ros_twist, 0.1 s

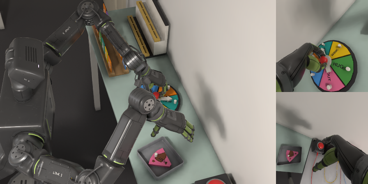R 534 -217 322, 0 0 -100, 100 0 0, 96, tips 15 -12 123, 21 106 124, 4 106 125, -13 107 122, -28 104 102. L 535 179 56, -1 0 -100, -100 5 1, 21, tips 16 -29 124, 24 -65 126, 6 -65 125, -10 -43 56, -22 -42 51. Camera 340 -1017 1478, 6 65 -76, 100 -7 2

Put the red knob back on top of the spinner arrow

right_twist: {linear: {x: 0.000, y: 0.000, z: 0.000}, angular: {x: 0.00, y: 0.00, z: 0.00}}
right_gripper: {position: 0.096}
right_thumb: {thumb_x: 0.000, thumb_y: 0.000, thumb_z: 0.000}
right_index: {index_x: 0.000, index_y: 0.000, index_z: 0.000}
right_middle: {middle_x: 0.000, middle_y: 0.000, middle_z: 0.000}
right_ring: {ring_x: 0.000, ring_y: 0.000, ring_z: 0.000}
right_little: {little_x: 0.000, little_y: 0.000, little_z: 0.000}
left_twist: {linear: {x: 0.000, y: 0.000, z: 0.000}, angular: {x: -0.03, y: 0.01, z: -1.51}}
left_gripper: {position: 0.006}
left_thumb: {thumb_x: 0.000, thumb_y: 0.000, thumb_z: 0.000}
left_index: {index_x: 0.000, index_y: 0.000, index_z: 0.000}
left_middle: {middle_x: 0.000, middle_y: 0.000, middle_z: 0.000}
left_ring: {ring_x: 0.000, ring_y: 0.000, ring_z: 0.000}
left_little: {little_x: 0.000, little_y: 0.000, little_z: 0.000}
